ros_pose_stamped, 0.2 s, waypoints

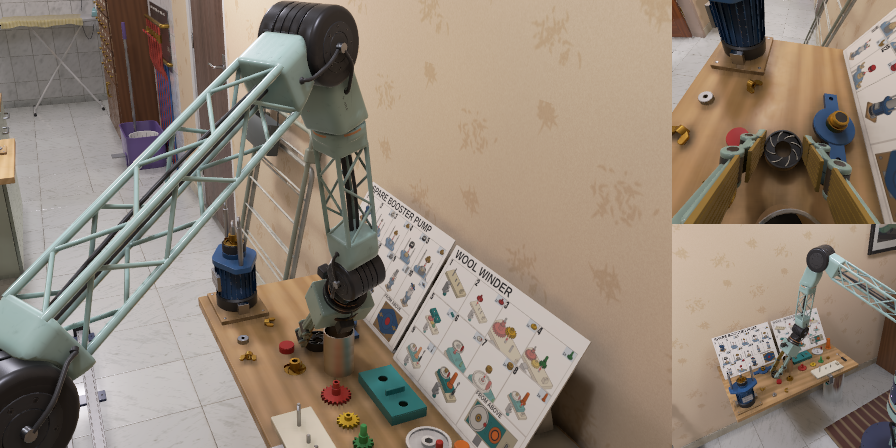R 854 -79 32, 46 41 -78, 67 -75 0, 59. Base. Camera -425 -557 913, 87 29 -40, 32 -95 0
pose: {position: {x: 0.8545, y: -0.0788, z: 0.0322}, orientation: {x: -0.882, y: -0.338, z: -0.307, w: 0.116}}
gripper: {position: 0.0589}
base: {forward: 0.0000, left: 0.0000, turn_left: 0.000}

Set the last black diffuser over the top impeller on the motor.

pose: {position: {x: 0.8574, y: -0.0760, z: 0.0423}, orientation: {x: -0.882, y: -0.338, z: -0.307, w: 0.116}}
gripper: {position: 0.0532}
